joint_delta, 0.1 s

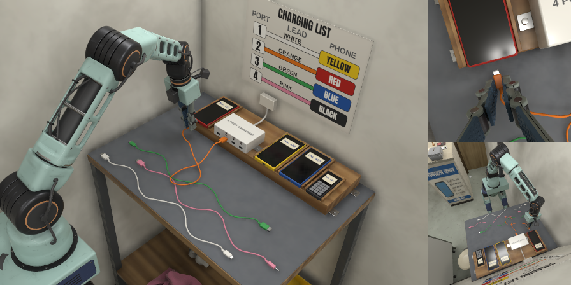R joints 3 41 24 85 -25 49 31, 624 131 916, 17 0 -98, -2 -100 0, 11. Torso joints 327. Base. Camera -196 -740 1843, 56 52 -65, 69 -72 2

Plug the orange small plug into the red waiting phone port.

R497512498478499507495489
